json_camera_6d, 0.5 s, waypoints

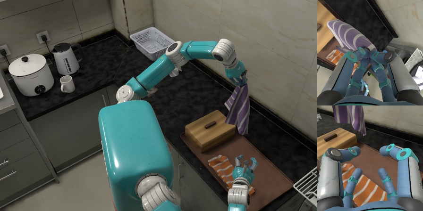R 373 245 1233, 37 -46 81, 63 76 14, 47, tips 0 -30 123, 31 0 123, 0 31 123, -30 0 123. L 367 -106 1264, 54 51 67, 66 -75 4, 1, tips 0 7 123, 9 0 124, 0 -8 124, -7 0 124. Base. Camera 1259, -7 -72 -69
{"right": {"position": [0.373, 0.245, 1.233], "rotation": [0.682, -0.459, -0.569, 0.633, 0.761, 0.145], "gripper": 0.047, "thumb": [0.000, -0.030, 0.123], "index": [0.031, 0.000, 0.123], "middle": [0.000, 0.031, 0.123], "ring": [-0.030, 0.000, 0.123]}, "left": {"position": [0.367, -0.106, 1.264], "rotation": [-0.525, -0.420, 0.740, 0.657, -0.753, 0.039], "gripper": 0.001, "thumb": [0.000, 0.007, 0.123], "index": [0.009, 0.000, 0.124], "middle": [0.000, -0.008, 0.124], "ring": [-0.007, 0.000, 0.124]}, "base": [0.000, 0.000, 0.000]}

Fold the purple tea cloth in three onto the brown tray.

{"right": {"position": [0.373, 0.254, 1.253], "rotation": [0.675, -0.447, -0.587, 0.626, 0.768, 0.134], "gripper": 0.048, "thumb": [0.000, -0.030, 0.123], "index": [0.031, 0.000, 0.123], "middle": [0.000, 0.031, 0.123], "ring": [-0.031, 0.000, 0.123]}, "left": {"position": [0.385, -0.049, 1.253], "rotation": [-0.730, -0.231, 0.643, 0.523, -0.794, 0.309], "gripper": 0.000, "thumb": [0.000, -0.027, 0.092], "index": [-0.035, 0.000, 0.073], "middle": [0.000, 0.036, 0.072], "ring": [0.034, 0.000, 0.074]}, "base": [0.000, 0.000, -0.001]}
